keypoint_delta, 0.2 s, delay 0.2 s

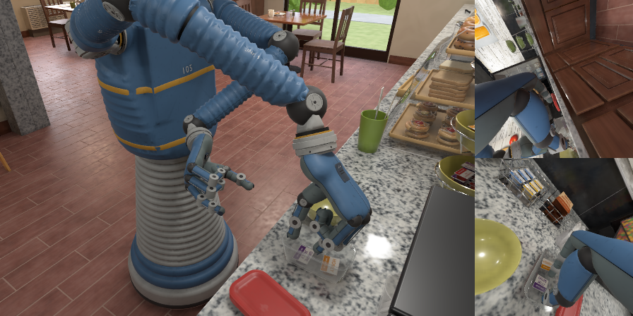R 179 564 544, -30 94 -13, 76 16 -63, 32, tips 26 12 198, 32 75 198, 9 65 103, -18 60 95. L -18 607 781, 79 24 -57, 58 0 81, 76, tips 26 -5 198, 26 -144 200, 11 -70 120, -18 -65 106. Camera 632, 0 52 85, 100 1 0

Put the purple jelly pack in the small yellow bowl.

R500529501502501497502499497t500500500i499503501m500500501r500501500 L499500500503499504498499497t500500500i500499500m500500500r500500500
